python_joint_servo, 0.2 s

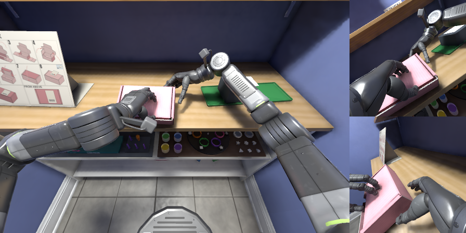R joints 79 18 -52 62 104 -73 8, 582 13 917, -53 56 -64, 75 67 -4, 94, tips 15 -7 124, 21 101 126, 4 101 126, -12 102 122, -28 101 104. L joints 73 45 -61 140 27 -85 74, 469 85 937, 40 -22 -89, -89 13 -43, 56, tips 28 -24 123, 21 -90 125, 4 -99 124, -11 -94 121, -28 -92 108. Torso joints 187. Base. Head 0 40. Camera 152 -2 1267, 66 0 -75, 0 -100 0
right.servo_j([1.371, 0.320, -0.901, 1.076, 1.818, -1.267, 0.142])
right.gripper.move(0.094)
right.move_thumb(0.015, -0.007, 0.124)
right.move_index(0.021, 0.101, 0.126)
right.move_middle(0.004, 0.101, 0.126)
right.move_ring(-0.012, 0.102, 0.122)
right.move_little(-0.028, 0.101, 0.104)
left.servo_j([1.282, 0.784, -1.073, 2.436, 0.468, -1.479, 1.294])
left.gripper.move(0.056)
left.move_thumb(0.028, -0.024, 0.123)
left.move_index(0.021, -0.090, 0.125)
left.move_middle(0.004, -0.099, 0.124)
left.move_ring(-0.011, -0.094, 0.121)
left.move_little(-0.028, -0.092, 0.108)
torso.move(0.187)
base.move(0.000, 0.000, 0.000)
head.move(0.002, 0.698)

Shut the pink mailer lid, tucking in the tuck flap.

right.servo_j([1.374, 0.320, -0.901, 1.077, 1.818, -1.268, 0.144])
right.gripper.move(0.093)
right.move_thumb(0.015, -0.008, 0.124)
right.move_middle(0.004, 0.101, 0.125)
right.move_little(-0.028, 0.102, 0.104)
left.servo_j([1.321, 0.756, -1.050, 2.351, 0.621, -1.495, 1.254])
left.gripper.move(0.073)
left.move_thumb(0.015, -0.003, 0.124)
left.move_index(0.021, -0.090, 0.126)
left.move_middle(0.004, -0.092, 0.125)
left.move_ring(-0.013, -0.091, 0.122)
